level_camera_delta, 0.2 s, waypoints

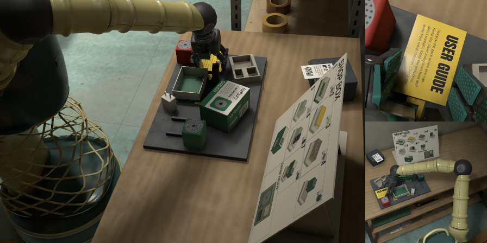R 3 879 1136, 8 93 37, 98 0 -21, 73. Camera 928, -7 71 70, 100 10 0

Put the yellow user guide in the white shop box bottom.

R499464500500500500491
